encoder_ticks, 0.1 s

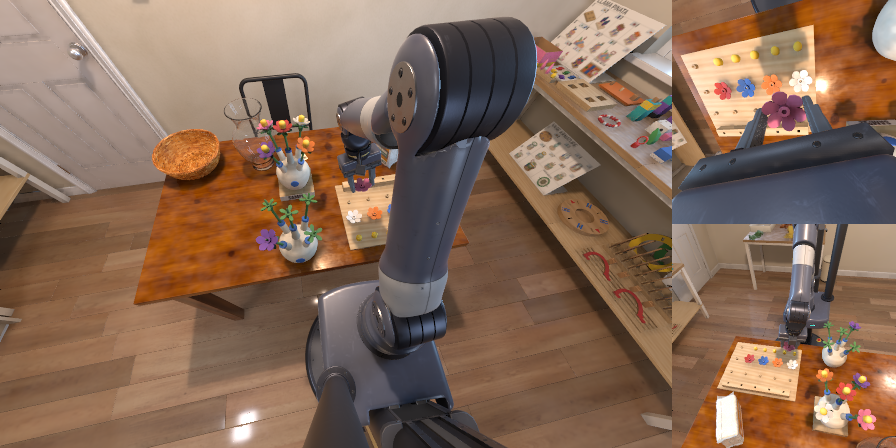R joints -6 27 95 -10 65 -1, 448 4 207, -9 -17 -98, -20 97 -15, 52. Torso joints 476. Base. Head -8 60. Camera 7 145 745, 50 -7 -86, -13 -99 0
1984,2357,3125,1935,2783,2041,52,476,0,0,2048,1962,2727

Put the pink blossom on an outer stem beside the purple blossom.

1903,2351,3082,1946,2858,2148,45,476,0,0,2048,1961,2727
